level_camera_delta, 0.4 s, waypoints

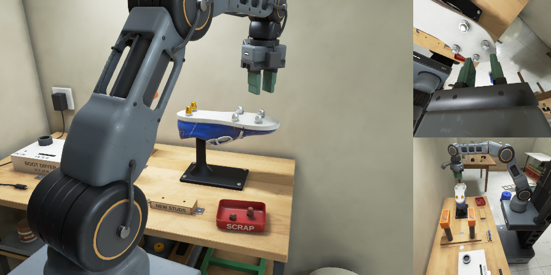R 136 193 783, -1 100 0, 90 1 44, 31. Base. Camera 1203, 0 39 92, 100 1 0

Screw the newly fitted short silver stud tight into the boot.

R458451436500500500558 B500500500
